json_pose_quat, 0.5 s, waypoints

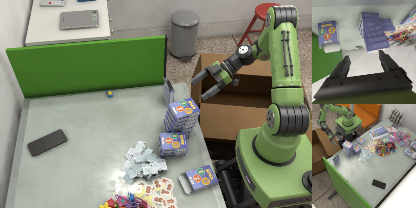R 214 -306 939, 83 18 -53, -22 98 0, 85. Camera 545 588 1836, -12 -68 -73, -99 16 1
{"arm": {"position": [0.214, -0.306, 0.939], "rotation": [0.481, -0.094, 0.870, 0.054], "gripper": 0.085}}

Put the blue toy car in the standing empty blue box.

{"arm": {"position": [0.205, -0.258, 0.941], "rotation": [0.553, -0.104, 0.824, 0.070], "gripper": 0.094}}
